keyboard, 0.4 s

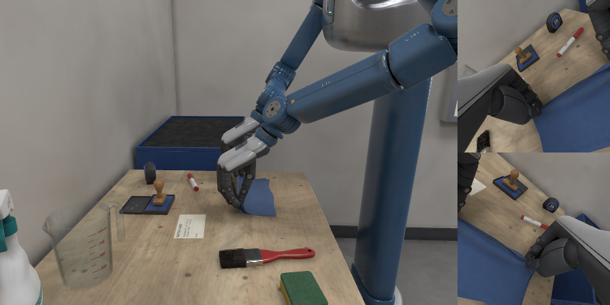R 31 417 1105, 4 100 0, -100 4 3, 0, tips 21 56 177, 30 74 179, 6 70 178, -18 70 173, -39 73 155. L 24 417 884, 2 100 0, 100 -2 -3, 0, tips 21 -57 177, 30 -73 179, 5 -71 179, -18 -70 173, -39 -72 155. Camera 462, 0 30 95, 100 0 0

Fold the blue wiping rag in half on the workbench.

R> a22 f16 w1 L> a22 f17 w1
